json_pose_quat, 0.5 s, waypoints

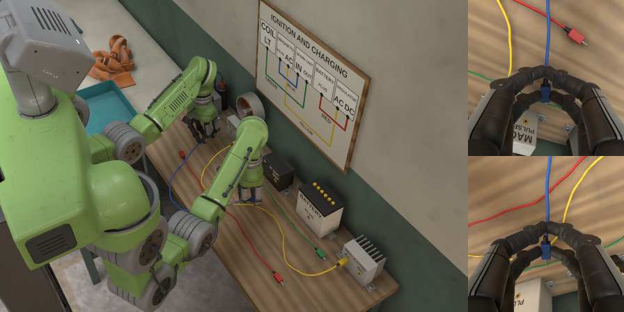R 490 18 70, -2 -1 -100, 39 92 -2, 0, tips 19 -4 146, 18 5 147, -18 11 146, -18 -12 146. L 506 310 70, -3 -1 -100, -38 92 1, 0, tips 18 3 147, 18 -6 147, -18 -12 146, -18 11 146. Base. Camera -31 -736 1189, 37 59 -72, 85 -53 0
{"right": {"position": [0.490, 0.018, 0.070], "rotation": [0.011, -0.197, -0.980, 0.007], "gripper": 0.000, "thumb": [0.019, -0.004, 0.146], "index": [0.018, 0.005, 0.147], "middle": [-0.018, 0.011, 0.146], "ring": [-0.018, -0.012, 0.146]}, "left": {"position": [0.506, 0.310, 0.070], "rotation": [0.015, 0.195, -0.981, 0.000], "gripper": 0.000, "thumb": [0.018, 0.003, 0.147], "index": [0.018, -0.006, 0.147], "middle": [-0.018, -0.012, 0.146], "ring": [-0.018, 0.011, 0.146]}, "base": [0.000, 0.000, 0.000]}

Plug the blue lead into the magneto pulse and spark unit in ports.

{"right": {"position": [0.536, 0.099, 0.057], "rotation": [0.009, -0.029, -1.000, 0.002], "thumb": [0.019, 0.026, 0.126], "index": [0.018, -0.037, 0.115], "middle": [-0.018, -0.030, 0.118], "ring": [-0.018, 0.029, 0.119]}, "left": {"position": [0.543, 0.315, 0.054], "rotation": [0.018, 0.028, -0.999, -0.001], "thumb": [0.018, -0.027, 0.126], "index": [0.018, 0.036, 0.115], "middle": [-0.018, 0.029, 0.119], "ring": [-0.018, -0.028, 0.119]}}
